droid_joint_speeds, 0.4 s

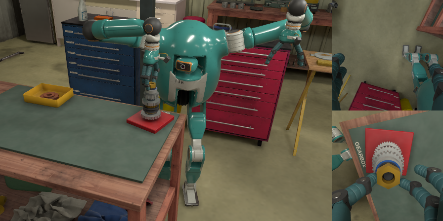R joints 110 71 -65 112 -71 100 -87, 432 -185 201, 0 0 -100, 90 -43 0, 43, tips 0 -24 147, 12 49 147, -12 25 148. L joints 112 112 -63 115 -60 111 -55, 326 404 280, 0 0 -100, 0 -100 0, 126, tips 0 75 145, 12 -74 147, -12 -74 147. Torso joints 440. Base. Camera 1593 -148 698, -88 2 -48, 0 100 4

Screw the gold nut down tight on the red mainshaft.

[0.13, 0.02, -0.19, -0.01, 0.04, -0.09, 2.06, 0.83, 0.000, 0.030, -0.009, 0.000, -0.027, 0.000, 0.000, -0.025, -0.005, 0.00, -0.01, 0.00, 0.00, 0.00, 0.00, 0.00, 0.00, 0.000, 0.000, 0.000, 0.000, 0.000, 0.000, 0.000, 0.000, 0.000, 0.000, 0.000, 0.000, 0.000]
